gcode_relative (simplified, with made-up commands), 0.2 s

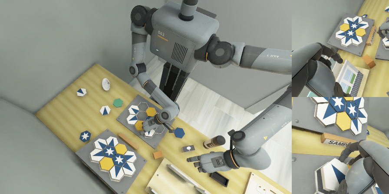R 449 115 956, 0 -1 -100, 80 -60 1, 42, tips 16 5 120, 27 83 116, 6 45 64, -14 43 56. L 466 400 1168, 3 -5 -100, -77 64 -5, 53, tips 17 0 124, 28 -94 125, 6 -44 75, -13 -40 67. Base. Camera 649 210 1845, -39 -26 -89, -60 80 3

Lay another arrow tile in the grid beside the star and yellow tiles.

T1 G91 G1 X0.1 Y0.4 Z-3.4 A0.4 B0.5 C-0.5 S26.6
T2 G91 G1 X0.0 Y0.0 Z0.0 A0.0 B0.0 C0.0 S52.3
